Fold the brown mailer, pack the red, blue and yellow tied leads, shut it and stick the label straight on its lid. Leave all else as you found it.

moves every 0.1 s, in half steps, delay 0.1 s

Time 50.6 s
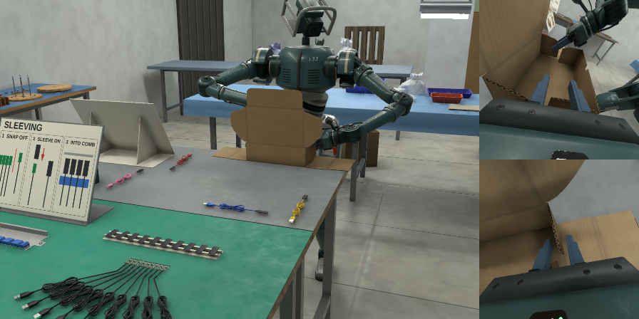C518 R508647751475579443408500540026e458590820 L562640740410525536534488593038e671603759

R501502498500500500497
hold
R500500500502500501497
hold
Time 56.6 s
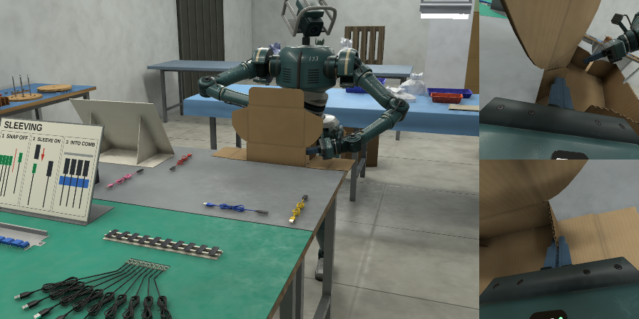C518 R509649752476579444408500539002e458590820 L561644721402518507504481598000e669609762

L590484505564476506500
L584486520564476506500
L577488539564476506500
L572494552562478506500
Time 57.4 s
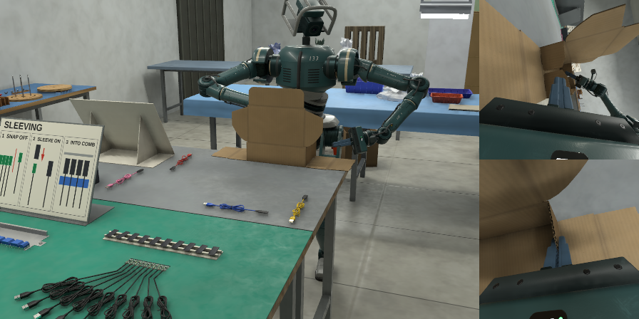C518 R509649752476579444408500539002e458590820 L596641736402513484482409538000e696589781

L530566547547482505500
L517572534535488502500
L503572520523494502500
L492568505513496500500e482550496
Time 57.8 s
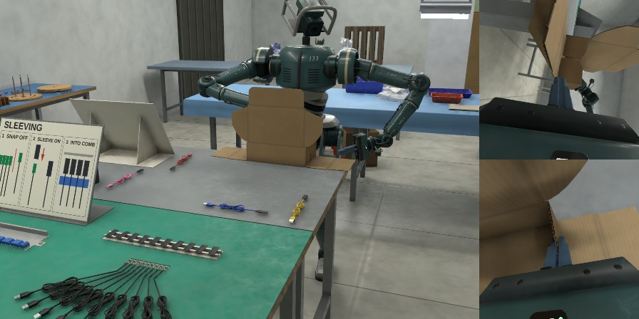C518 R509649752476579444408500539002e458590820 L603655746404516476483402501000e698589785

L482558491
L474540478
L469522467
L469508463
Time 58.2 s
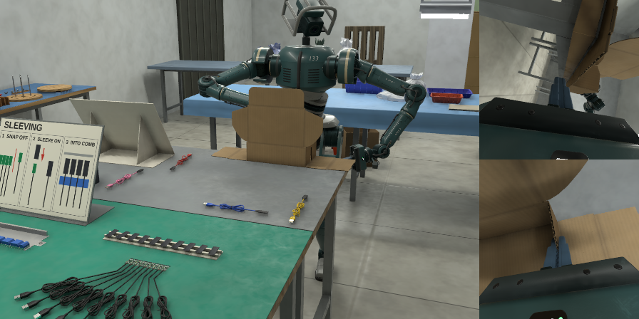C518 R509649752476579444408500539002e458590820 L600667745405517475484401496000e693600783

L479500475
L493500491
hold
hold
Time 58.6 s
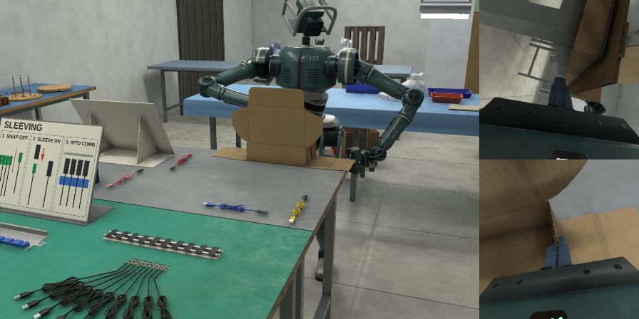C518 R509649752476579444408500539002e458590820 L596667741405517475483402496000e691603782

hold
L504470495
L505438491
L496426494
L484428503
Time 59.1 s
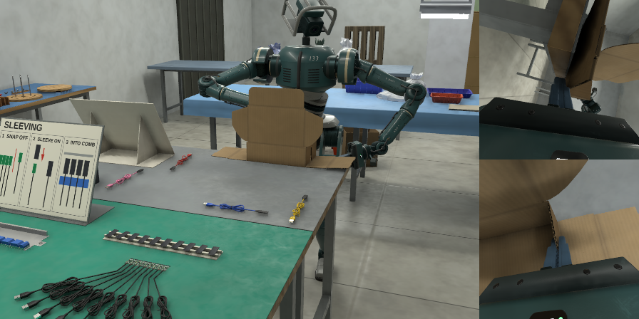C518 R509649752476579444408501539002e458590820 L596657740405518475483402496000e694595782

L469434508
L460442511500504500500
L463458508501518498500
L471472502501530496500
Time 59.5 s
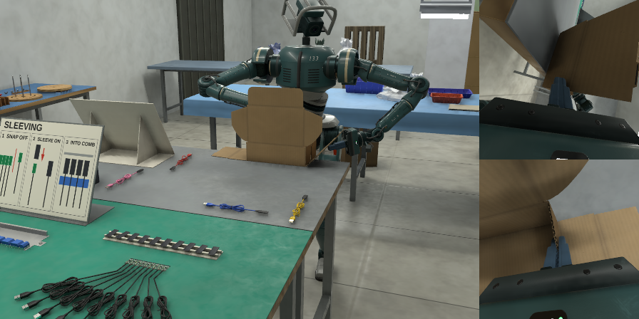C518 R509649752477579443408502539002e458590820 L590645742404518478482402496000e696590782

L479482499500534494500
L478484501501536492500
L478484502502536490500
L478486501500536489500
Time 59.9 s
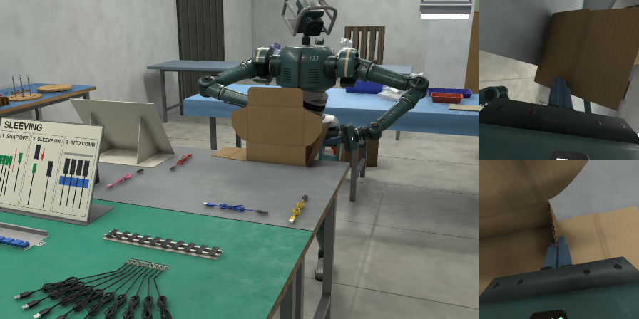C518 R509649752477579443408501539002e458590820 L586641743403524504476403502000e693588776

L481486499499534487500
L481486499497534484510
L478486501497532486506
L481490499496528488515
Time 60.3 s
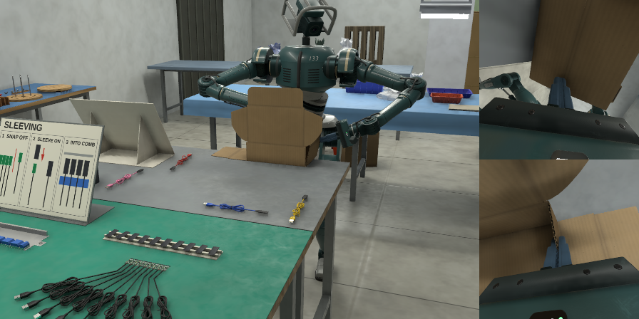C518 R509649752477579443408501539002e458590820 L582637743410534529468406511003e688588768

L487494495496516488500
L493498491495504485525
L494498493495500485500
L492496493494500487520
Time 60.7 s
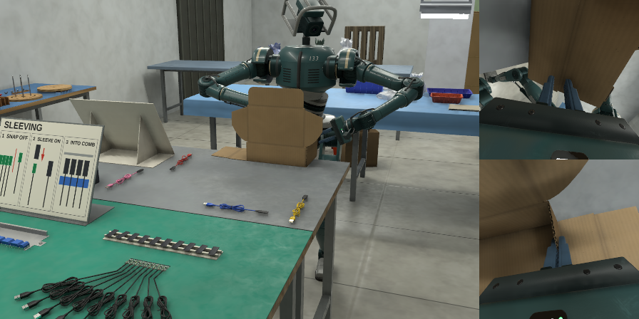C518 R509649752476579444408501539002e458590820 L580636743418546536458411518027e683587763

L490496492494500487500
L488496493495498485517
L477496492492498480500
L469498491489500477514e474478471
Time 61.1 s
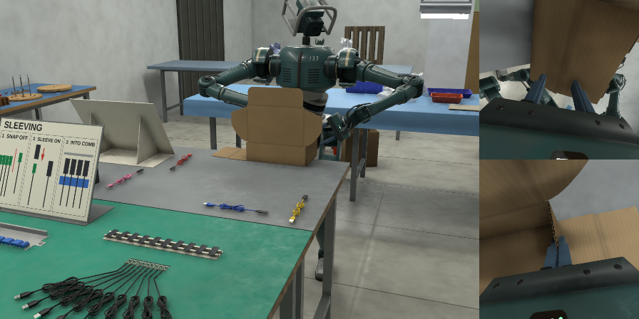C518 R509649752477579443408501539002e458590820 L577635742425557533448418523053e681584760

L466510488483500477500
L467520486476498478504
L475522482472496479500
L479518482470496476500
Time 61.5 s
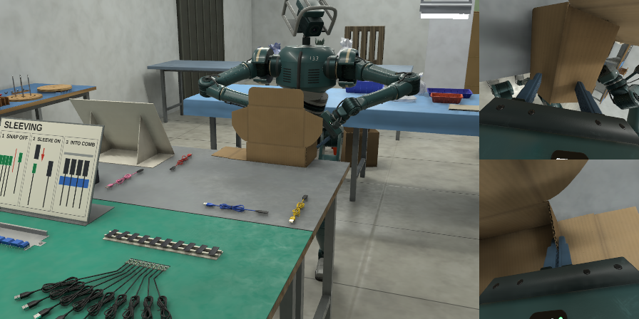C518 R509649752476579444408500540002e459590819 L572637740434571524436430533066e676581755

L483518483470496476500
L487518484473494475494
L491518484474492473500
L492518482474492473493
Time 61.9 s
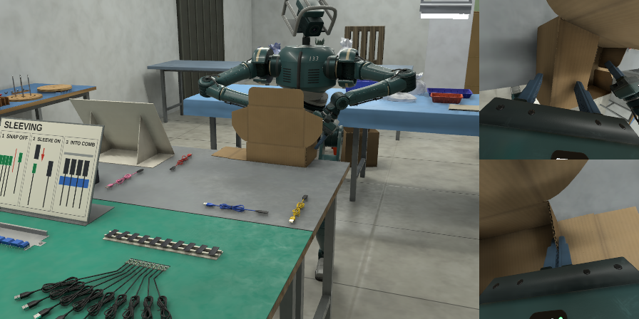C518 R509649752476579444408500540002e459590819 L569640736448585504424451544060e670577750

L494518483474490473500
L495518483474490473494
L498518482474490473500e449484477
L499516480473488475494
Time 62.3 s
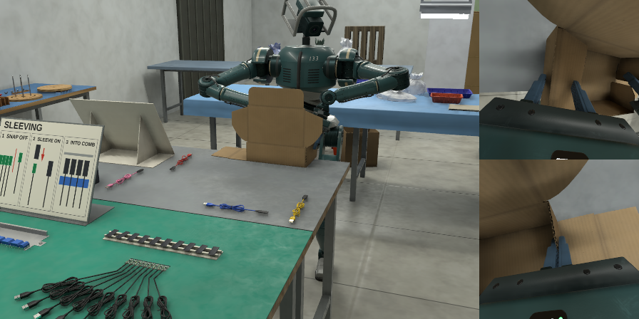C518 R509649752476579444408500540002e459590819 L568643733465592483414476546050e661574746

L500516483473486475500
L500520483474488478500
L496536477484492486500
L491550473496496494489
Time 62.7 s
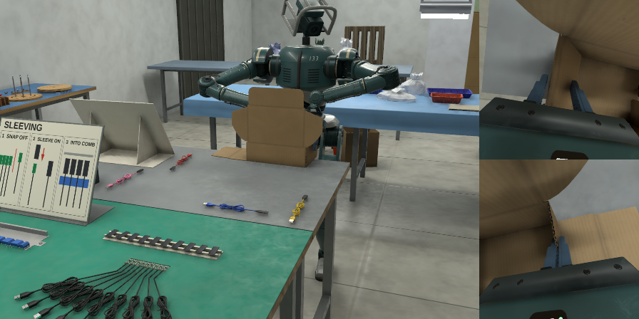C518 R509649752476579444408500540002e459590819 L567646730482591463409499541044e649572741

L495538479
L502520490500500500485
L507506494
L506506496500502500490
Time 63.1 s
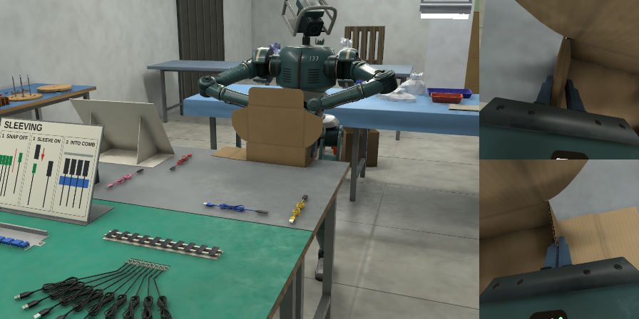C518 R509649752476579444408500540002e459590819 L567651727483591462408500540021e646576741

L508506496501500498490
L508506496503500499492
L505506498
hold
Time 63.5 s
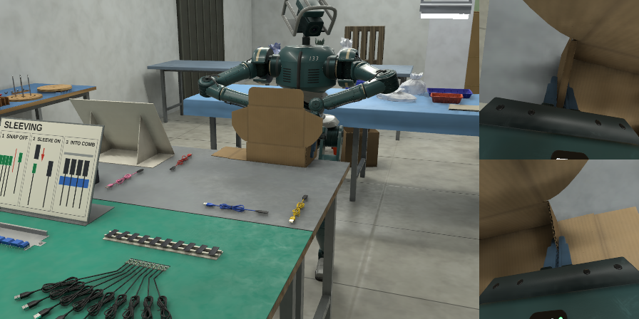C518 R509649752476579444408500540002e459590819 L569652726484591462408500540009e648576741

L503506499503500499495
L503506499503500499495
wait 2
L503512499502500501508
L503518499
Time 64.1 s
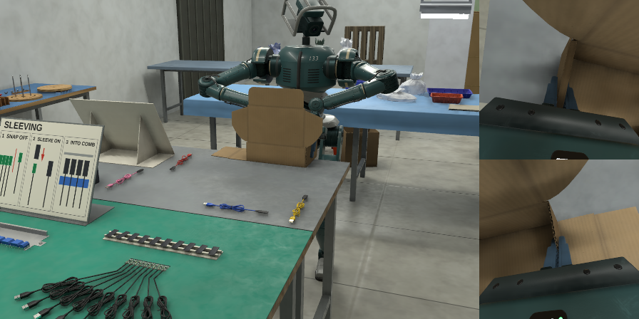C518 R509649752476579444408500540002e459590819 L569652726484591462408500540009e648576741

L503526499
L503534499503500499508
L503538499
L503542497
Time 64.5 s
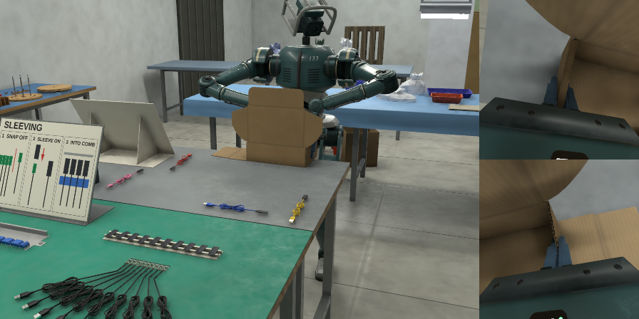C518 R509649752476579444408500540002e459590819 L569653726484591462408500540009e648577741

L503540497e496516500
Le500510500
hold
hold
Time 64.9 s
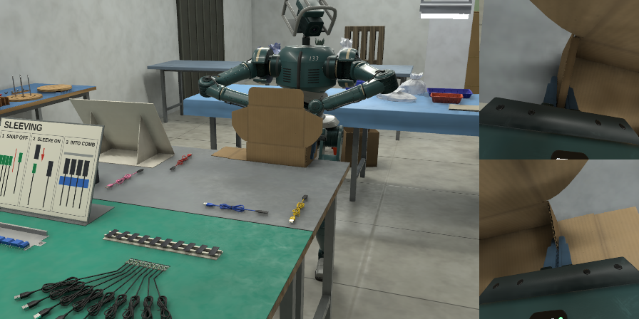C518 R509649752476579444408500540002e459590819 L569654726485592465408500540010e647576741

R495520496499500502528
hold
hold
R493518495
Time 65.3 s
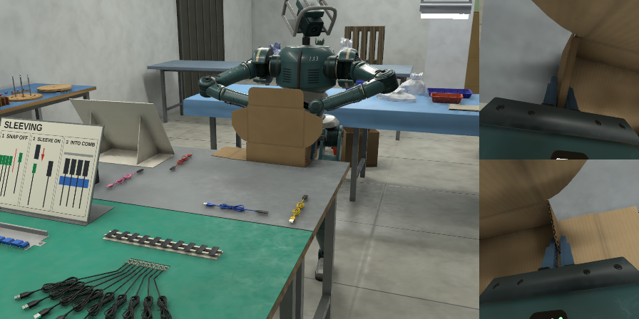C518 R509650752476580444408501540016e459590819 L569654726485592465408500540010e647576741

hold
hold
R494510498497498501500
R504486512502494494500
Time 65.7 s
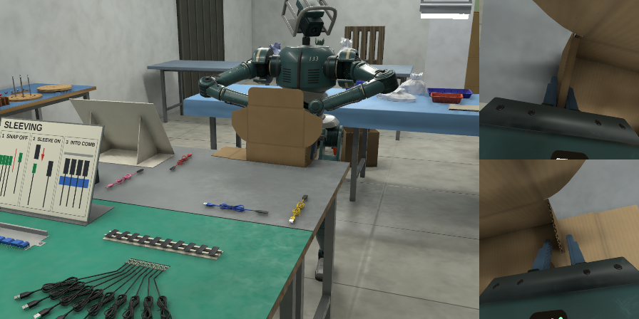C518 R509650752476580445408501540030e459591819 L569654726485592465408500540010e647576741

R517458530508490484500
R523442541509488476500
R518446543510488467470
R509460546507486458500e459468589
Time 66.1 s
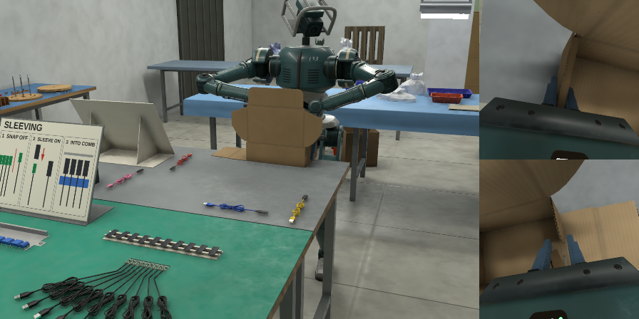C518 R513641759491586449407511535030e453585828 L569654726485593465409500541010e647576741

R501474549505484451500e461474611
R493484548504484444500e467478631
R488490549501486439500
R483492545498488442500
